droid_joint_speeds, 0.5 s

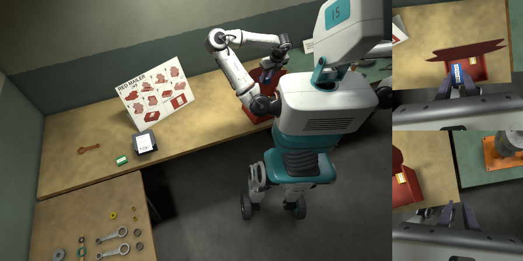R joints 124 53 -121 135 -85 73 -103, 354 -204 952, 14 0 -99, 0 -100 0, 30. L joints 140 36 -110 131 -65 80 -73, 336 144 1064, 23 9 -97, 37 -93 0, 31. Torso joints 354. Base. Camera -605 452 1895, 60 6 -80, 0 -100 -7

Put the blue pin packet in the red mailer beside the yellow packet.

[0.00, 0.00, 0.00, 0.00, 0.00, 0.00, 0.00, 0.77, -0.48, -0.29, -0.39, -0.07, -0.62, -0.43, 0.29, 0.79, 0.000, 0.000, 0.000, 0.000]
